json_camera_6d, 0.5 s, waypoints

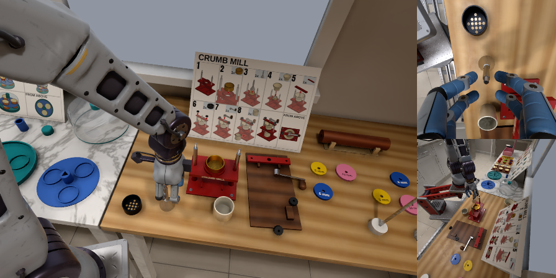R -100 136 687, -6 66 75, 12 -74 66, 27, tips 19 -22 146, 18 21 146, -18 23 146, -18 -21 147. Base. Camera 708, 7 -66 -75
{"arm": {"position": [-0.100, 0.136, 0.687], "rotation": [-0.991, -0.131, 0.033, 0.120, -0.737, 0.665], "gripper": 0.027, "thumb": [0.019, -0.022, 0.146], "index": [0.018, 0.021, 0.146], "middle": [-0.018, 0.023, 0.146], "ring": [-0.018, -0.021, 0.147]}, "base": [0.000, 0.000, 0.000]}

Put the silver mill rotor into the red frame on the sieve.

{"arm": {"position": [-0.100, 0.137, 0.688], "rotation": [-0.992, -0.124, 0.033, 0.115, -0.743, 0.660], "gripper": 0.009, "thumb": [0.019, -0.016, 0.145], "index": [0.018, 0.012, 0.144], "middle": [-0.018, 0.014, 0.144], "ring": [-0.018, -0.012, 0.144]}, "base": [0.000, -0.001, 0.000]}
